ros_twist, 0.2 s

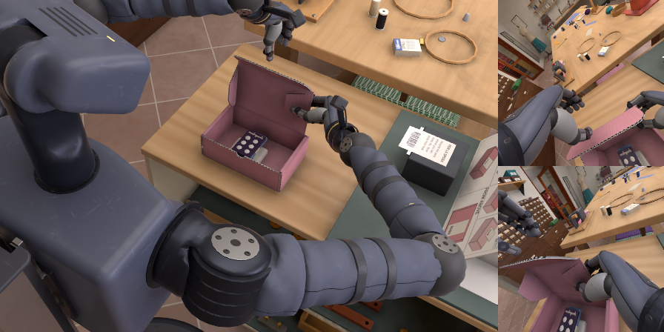R 608 -69 941, -2 91 -41, 100 0 -3, 1, tips 16 42 122, 21 59 125, 5 59 124, -13 58 121, -27 58 109. L 636 6 1066, 4 -1 -100, -100 2 -4, 44, tips 15 -18 124, 21 -76 126, 4 -77 125, -12 -77 122, -27 -79 109. Base. Camera -187 -395 1800, 54 30 -78, 51 -86 3

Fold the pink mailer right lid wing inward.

right_twist: {linear: {x: 0.000, y: 0.000, z: 0.000}, angular: {x: 0.00, y: 0.00, z: 0.00}}
right_gripper: {position: 0.000}
right_thumb: {thumb_x: 0.000, thumb_y: 0.000, thumb_z: 0.000}
right_index: {index_x: 0.000, index_y: 0.000, index_z: 0.000}
right_middle: {middle_x: 0.000, middle_y: 0.000, middle_z: 0.000}
right_ring: {ring_x: 0.000, ring_y: 0.000, ring_z: 0.000}
right_little: {little_x: 0.000, little_y: 0.000, little_z: 0.000}
left_twist: {linear: {x: -0.015, y: 0.001, z: -0.025}, angular: {x: 0.03, y: 0.03, z: 0.02}}
left_gripper: {position: 0.043}
left_thumb: {thumb_x: 0.000, thumb_y: 0.000, thumb_z: 0.000}
left_index: {index_x: 0.000, index_y: 0.000, index_z: 0.000}
left_middle: {middle_x: 0.000, middle_y: 0.000, middle_z: 0.000}
left_ring: {ring_x: 0.000, ring_y: 0.000, ring_z: 0.000}
left_little: {little_x: 0.000, little_y: 0.000, little_z: 0.000}
cmd_vel: {linear: {x: 0.000, y: 0.000}, angular: {z: 0.00}}
